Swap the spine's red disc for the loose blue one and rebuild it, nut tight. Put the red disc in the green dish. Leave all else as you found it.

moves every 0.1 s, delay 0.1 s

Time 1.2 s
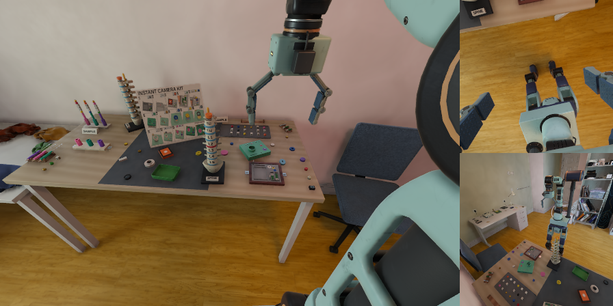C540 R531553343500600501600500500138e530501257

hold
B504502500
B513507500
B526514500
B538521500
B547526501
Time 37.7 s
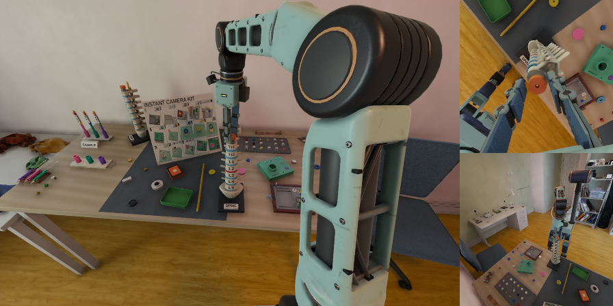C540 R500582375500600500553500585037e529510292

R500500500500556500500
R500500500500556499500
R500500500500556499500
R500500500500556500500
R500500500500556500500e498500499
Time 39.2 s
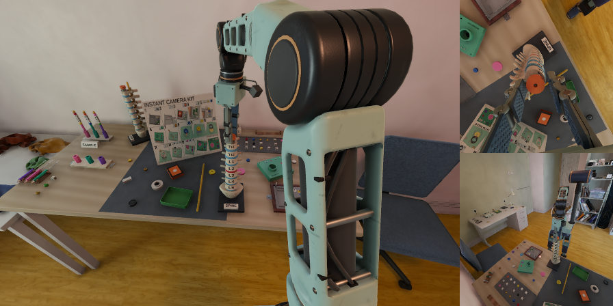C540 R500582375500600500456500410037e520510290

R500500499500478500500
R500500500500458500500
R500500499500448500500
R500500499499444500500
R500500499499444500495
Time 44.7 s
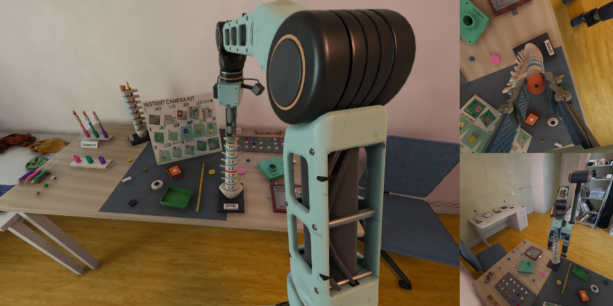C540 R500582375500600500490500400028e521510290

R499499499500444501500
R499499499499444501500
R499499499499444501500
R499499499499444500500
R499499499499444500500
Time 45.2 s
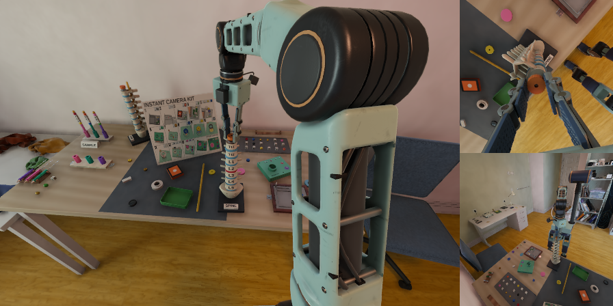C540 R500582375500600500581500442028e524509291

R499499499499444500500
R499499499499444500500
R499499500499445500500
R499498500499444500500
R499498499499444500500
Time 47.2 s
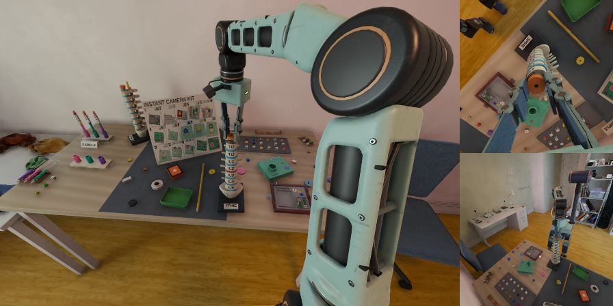C540 R501582375500600501418499558028e535511294

R499498499499545500500
R500499500500552499500
R500501501500555499500
R500501500500556500500
R501500500500556500500
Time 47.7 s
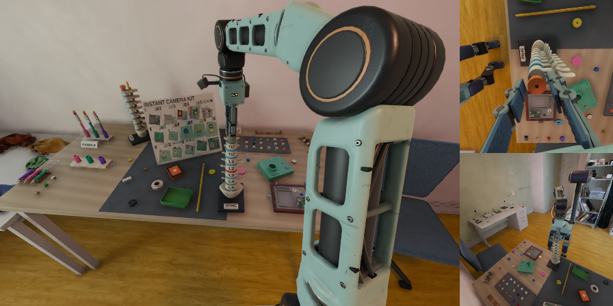C540 R500581375500600500494500600038e532510293

R501500500500556500500
R500500500500556500500
R500500500500556500500
R500500500500556499500
R500500500500555499500
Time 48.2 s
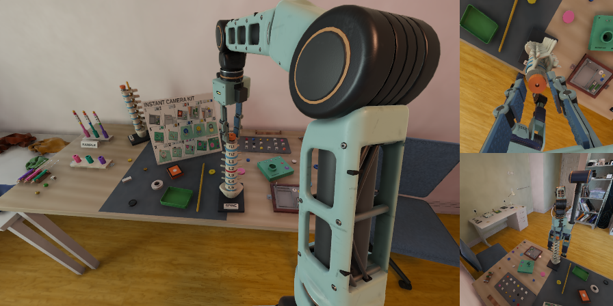C540 R500581375500600500583500555038e528510292

R500501500500555500500
R500500500500556500500
R500500500500556500500
R500500500500556499500
R500501500500556499500
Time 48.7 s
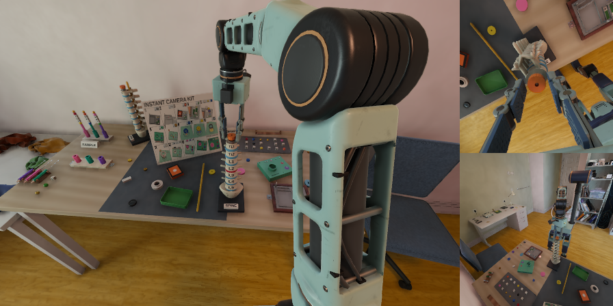C540 R500581375500600500590500457038e524510291

R500500500501556500500
R500500500501556500500
R500500500500556500500
R500501500500556499500
R500500500500555499500
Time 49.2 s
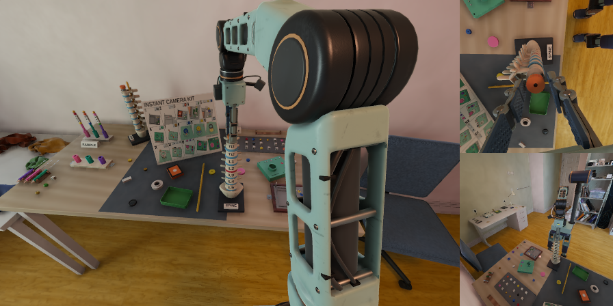C540 R500581375500600500508500400038e521510291

R500500500500547500500
R500500500501535500486
R500500500500507500500
R499499500500478500500e506499501
R499500500500458500500
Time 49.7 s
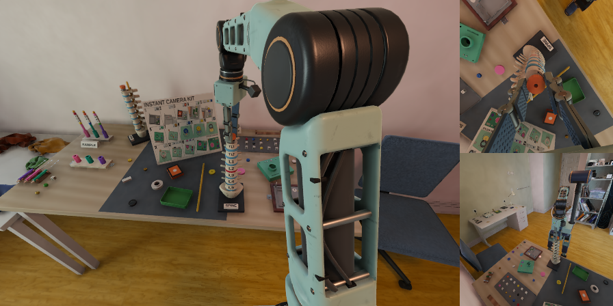C540 R501581376500600500457500410027e519510290

R499500499500448501500
R499499499499444501500
R499499499499444500496
R499499499500444500500
R499499499499444501500
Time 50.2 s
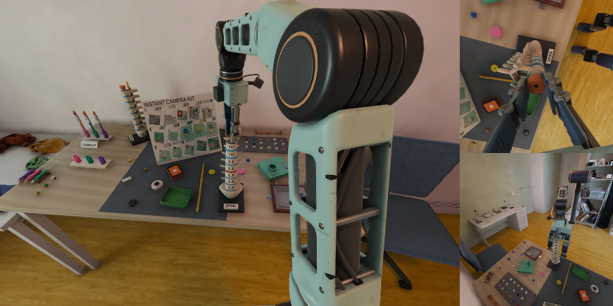C540 R500581375501600500550500414026e523510291

R499499499499444501500
R499499499499445501500
R499499499499444500500
R499499499499443500500
R499499499500443500500
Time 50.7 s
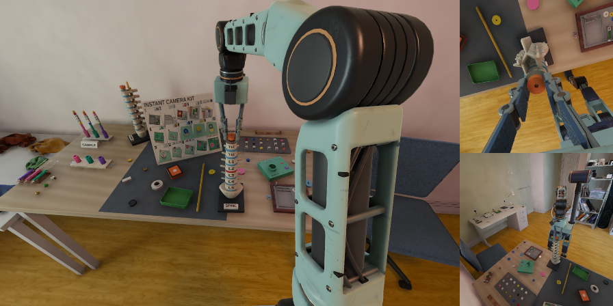C540 R500582375500600500600500500026e525510291

R499499499499444500500
R499499499499445500500
R499499499499444501500
R499498499500444501500
R499498499500443501500
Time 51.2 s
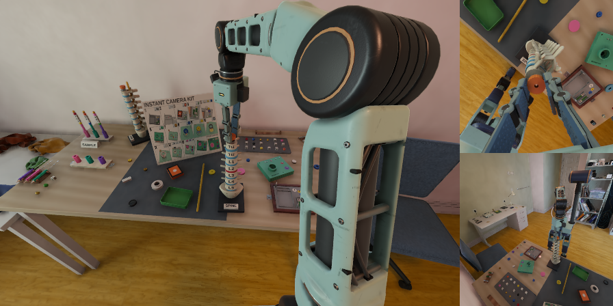C540 R501581375501600500551500586026e529510292

R499498499499444501500
R499498499499444501500
R499498499499444501500
R499498499499446501500
R499498499499453500500
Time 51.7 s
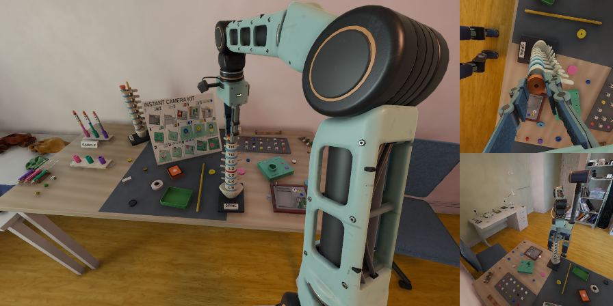C540 R500581375500600501451500587026e532510293

R499498499499462500500
R499498499499478500500
R499498499499492500500
hold
hold
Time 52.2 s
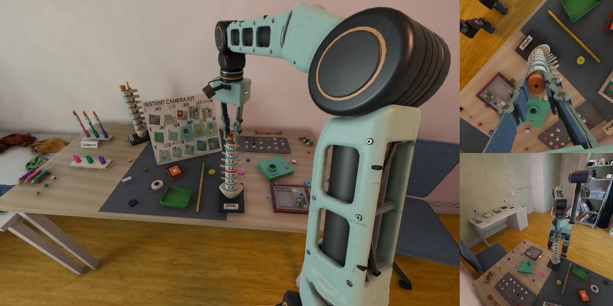C540 R500582375500600500417500556026e534511294

R499498499500515500511
R499498499500531500500
R499498499500544500500
R500500500499552500500
R501501501499556500500
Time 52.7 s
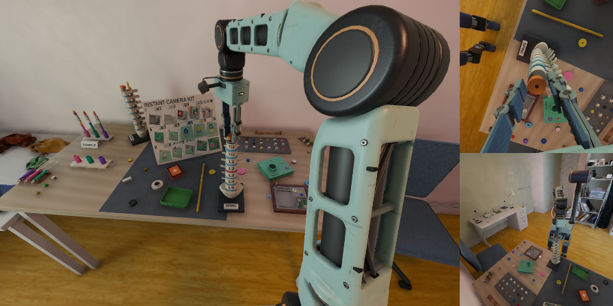C540 R500581375500600501454500589037e533511294

R501501501500556500500
R500500500500556499500
R500500500500556499500
R500500500500556500500
R500500500500556500500
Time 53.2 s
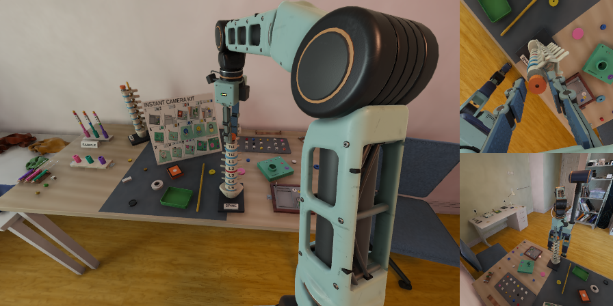C540 R500581375500600500554500584037e529510293

R500500500500556499500
R500500500500555499500
R500500500501555500500e498499498
R500500500501555500500
R500500500500556500500
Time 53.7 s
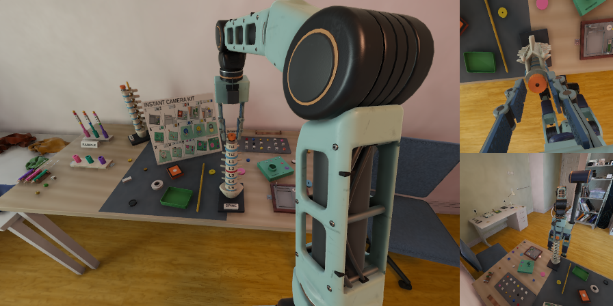C540 R500581375500600500600500497037e526510292

R499501500500556500500
R500501500500556499500
R501500500500556499500
R500500500500556500500
R500500500501555500500
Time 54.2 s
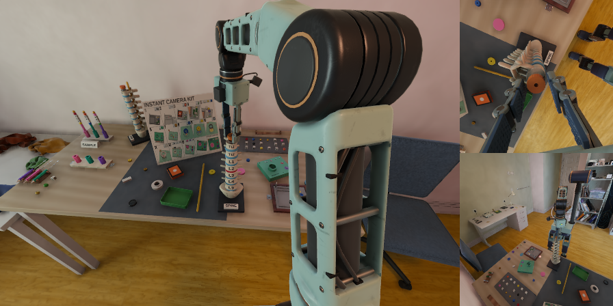C540 R500581375500600500547500412037e523510291

R500500500501555500500
R500500500500554500500
R500500500500548500500
R500500500500535499486
R500500499500507500500
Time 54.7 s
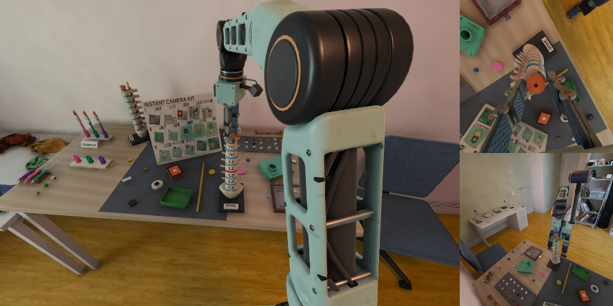C540 R500581375500600500455500410037e520510290

R500500500500478500500
R500500499500458500500
R499500499500448500500
R499500499499445500500
R499500499499443500496
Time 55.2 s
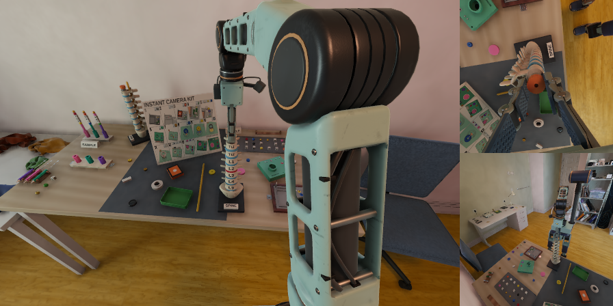C540 R500581375500600501501501400027e521509290

R499499499499443500500
R499499500499444500500
R499499500499444500500
R499499500499444500500
R499499500499443500500
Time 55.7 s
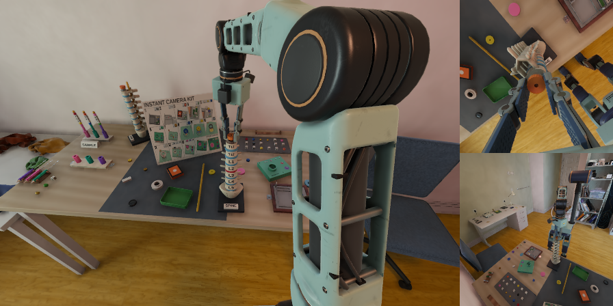C540 R500581375500600501592500460027e524509291

R499499500499444500500
R499499500499444501500
R499499500499445501500
R499499500500444501500
R499499500500444501500
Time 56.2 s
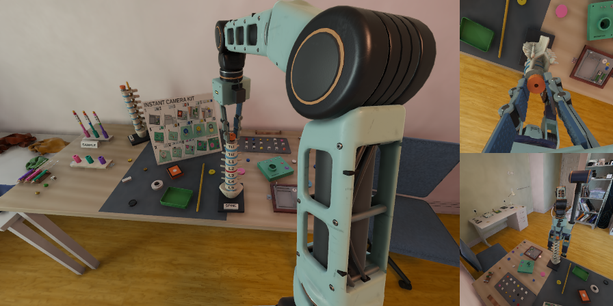C540 R501581375501600500581499558027e527510292

R499499500499444501500
R499498500499444501500
R498498500499444501500e510502505
R498498499499444501500
R499498499499444501500
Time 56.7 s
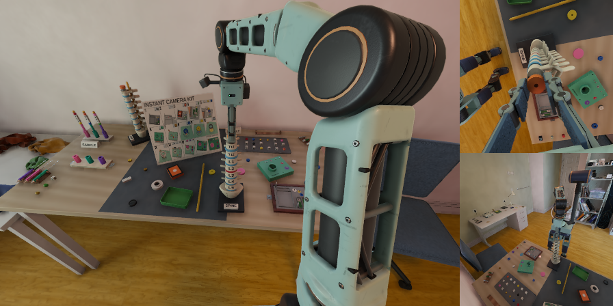C540 R501581375500600500490500600027e531510293

R498498499499445500500
R498498499500452500500
R499498499500462500500
R499498499499478500500
hold
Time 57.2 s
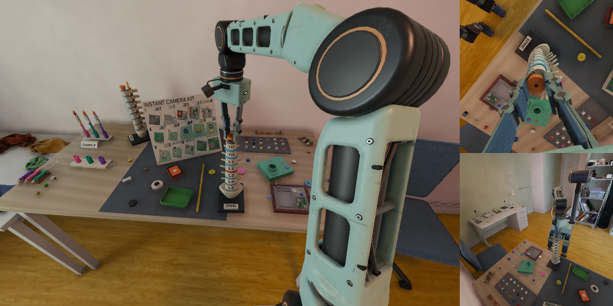C540 R501581375500600500419500559027e534511294

R499498499500499500500
hold
hold
R499498499500515500510
R499498499500532500500
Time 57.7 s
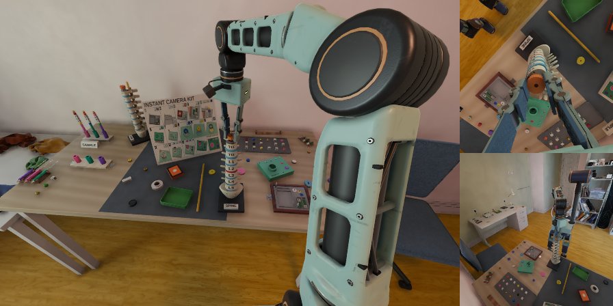C540 R501581375500600500418500558027e535511294

R499498499500544500500
R500500500500552499500
R500501500500555500500
R500501500500556500500
R501500500500556500500
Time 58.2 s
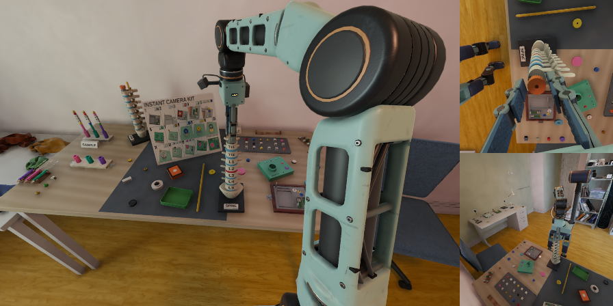C540 R500581375500600500494500600037e531510293

R501500501500555499500
R500500500500556499500
R500500500500557500500
R500500500500556500500
R500500500500555500500
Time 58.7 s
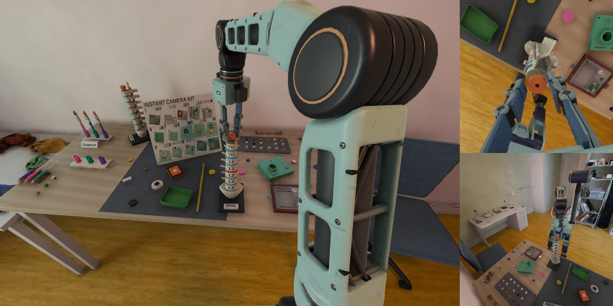C540 R500581375500600500583500555037e528510292

R500500500500556499500
R500500500500556499500
R500501500500556500500
R500501500501556500500
R500500500501556499500
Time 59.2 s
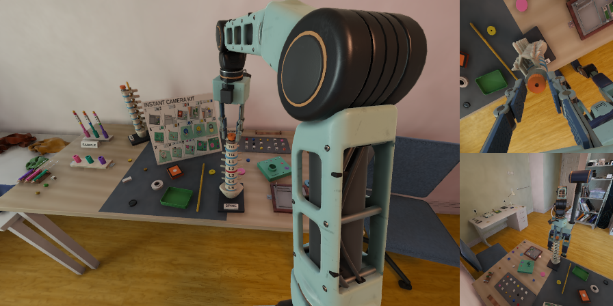C540 R500581375500600500590500456037e524510291

R500500500500555499500
R500500500500556500500
R500500500500555500500
R500500499501555500500
R500501500501555500500
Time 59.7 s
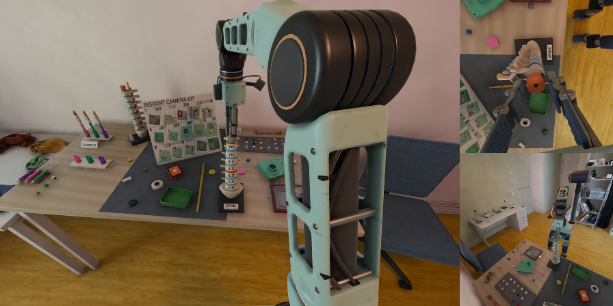C540 R500581375500600500508500400037e521510291

R500500500500547500500
R500500500500535500487e500501501
R500500500500507499500
R500500500500478500500
R499499499499458500500
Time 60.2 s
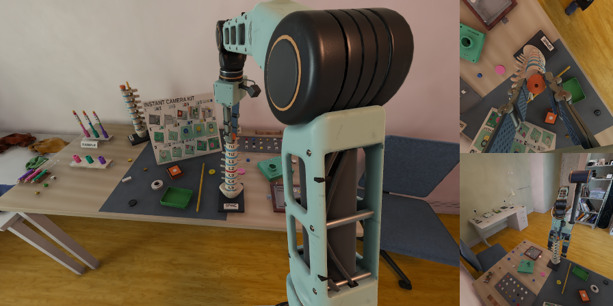C540 R500581375500600500457500410028e520510290

R499499499499448500500
R500499499499444501495
R500499499499444501500
R500499499499444501500
R499499500499444501500
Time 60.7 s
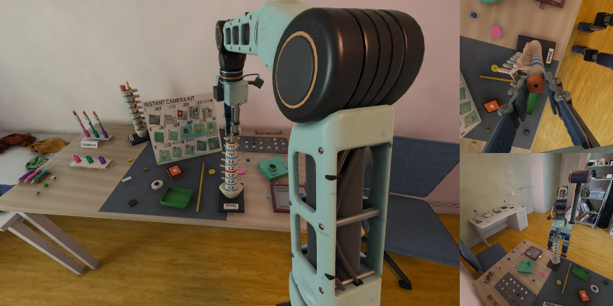C540 R500581375500600501551500414028e523509290

R499499500499444500500
R499499500499444500500
R499499500499444500500
R499498500500444500500
R499498500500444501500
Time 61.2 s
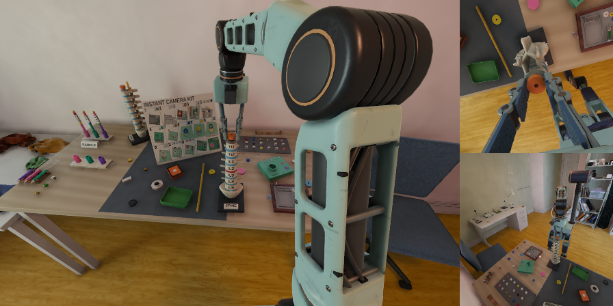C540 R500581375500600500600500500028e525510291

R499498500499444501500
R499498500500444500500
R499498500500444501500
R499498500499444501500
R498498500500444501500
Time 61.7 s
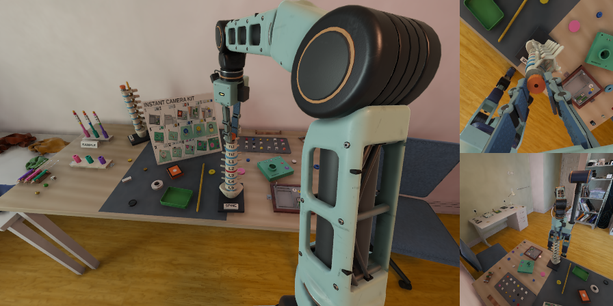C540 R501581375500600500550500586028e529510292

R498498500499444501500
R498498499499444501500
R498498499499445501500
R498498499499446501500
R499498499499452501500
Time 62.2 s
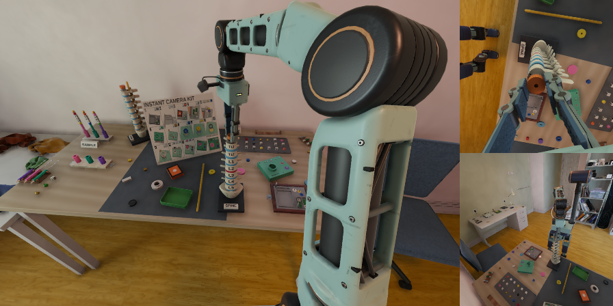C540 R501581375500600500451500587028e532511293

R499498499499462500500
R499500500500478500500
hold
R499500499500499501500
hold
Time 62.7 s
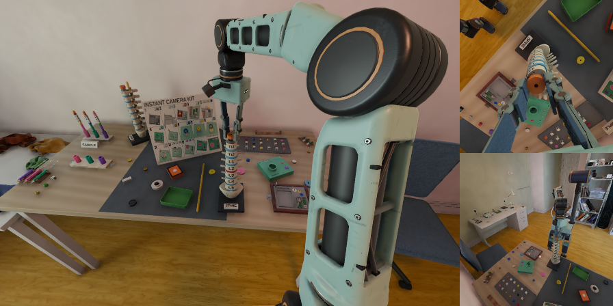C540 R500581376500600501417500556028e534511294

hold
hold
R499497499
R499495499
R499495499
hold
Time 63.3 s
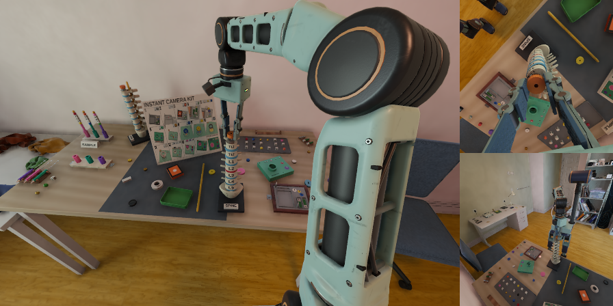C540 R500580375500600500417500556028e534511294

hold
R499498499
R499493499
R499486499
R500479500
R501475501
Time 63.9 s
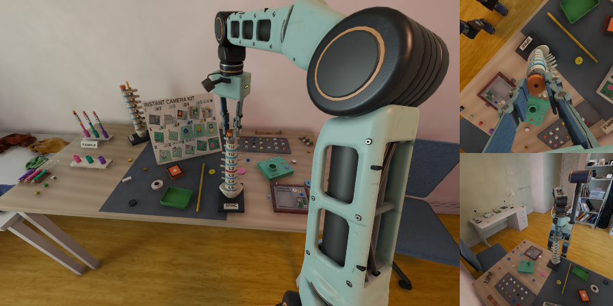C540 R500576375500600500417500556028e534511294

R501480500
R500487500
hold
hold
R501500500
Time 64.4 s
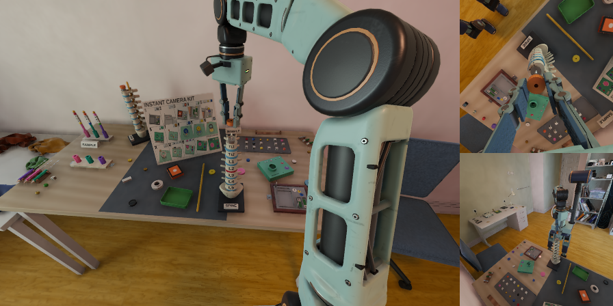C540 R500567375500600500417500556028e533511295

hold
R499500500
R495504499500503500500
R488509497500506500500
R477518494500511500500
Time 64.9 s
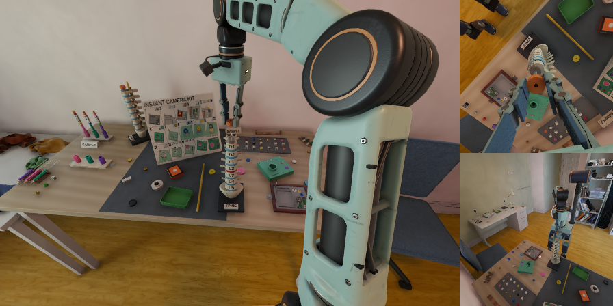C540 R499568375500600500418500558028e533511295

R468528491500515500500
R465538489500518499500
R469543487500519500500
R476547486500520501500
R483548485501520501500e497499500
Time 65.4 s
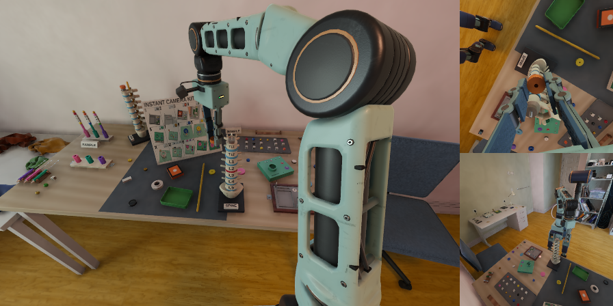C540 R484584370501600500438501578028e528511295

R487551485501519500500
R491552485500519500500
R493553486500519501500
R496554486500519501500
R497554487500518500500
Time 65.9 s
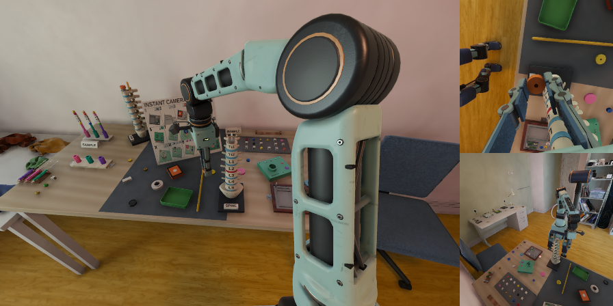C540 R477612363500600500470500595028e525512296

R498554487500517500500
R499554489500515500500
R499555490500514500500
R498554492501513500500
R499552493501511500500
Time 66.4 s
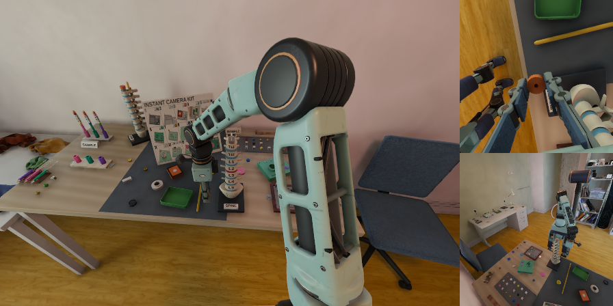C540 R476642357500600499500501600028e520518305

R499545496500507500500
R500535499500504500500
R500524500
R500514500
R500506500
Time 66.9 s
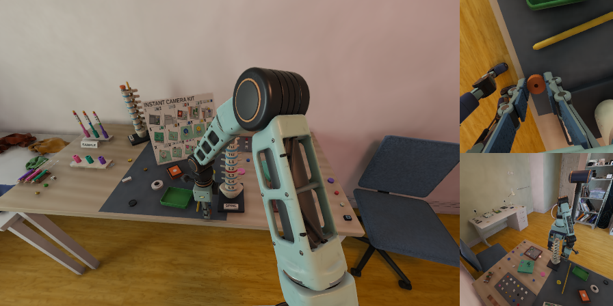C540 R476665355500600499512501599028e514527314

hold
hold
hold
R500501500
R500504500
R500506500
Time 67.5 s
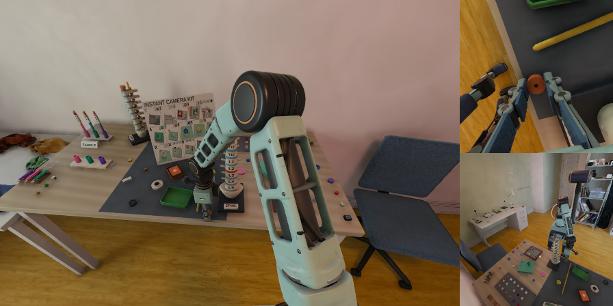C540 R476666355500600500512500599028e513528315

R500506500
R500500500
hold
hold
hold
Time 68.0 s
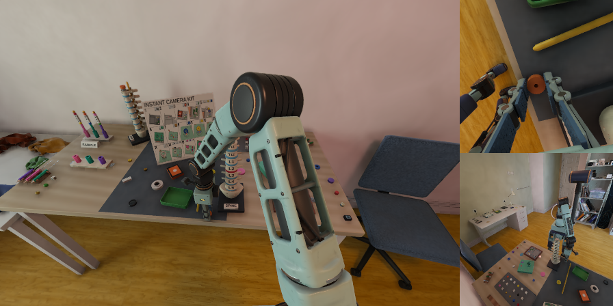C540 R476667355500600500512500599028e513529315

hold
hold
R500500500500500500511
hold
hold
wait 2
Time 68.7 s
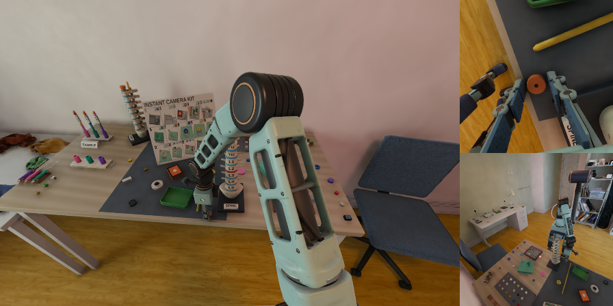C540 R476667355500600500512500599039e513529315

R500495500
R500488501
R499475502500504500500
R497462504500509500495
R495453508500513500500
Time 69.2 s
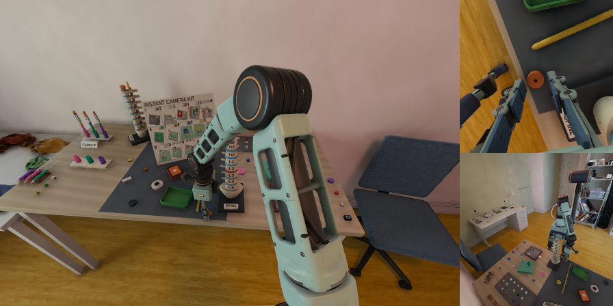C540 R476660355500600500516500599039e514526313

R493451510500517500500
R492452512500519500500
R492453512500519500500
R493456512499518500500
R494457511499518499500
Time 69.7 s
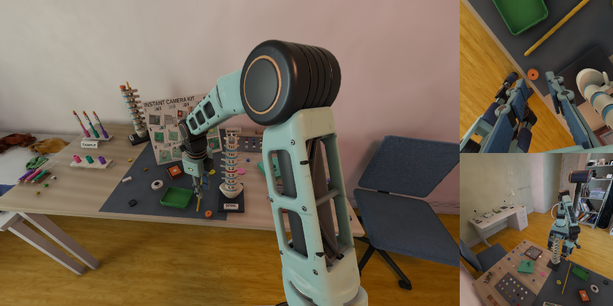C540 R472633361500600500547500589034e516517302

R494457511500519499500
R494458510500518500500
R496458510500518500500
R497458510500519500500
R498457510500519500500
